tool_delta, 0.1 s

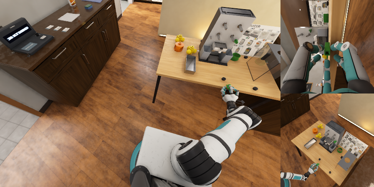R 820 808 555, 28 -1 96, -77 59 23, 41, tips 0 -28 147, 28 -9 147, 17 23 147, -17 24 147, -27 -9 147. Base. Head 16 58. Camera 816, 0 85 53, 100 0 0

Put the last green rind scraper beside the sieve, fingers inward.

R500500500500500500491t500505500i495502500m497495500r503495500l505502500 B500500500
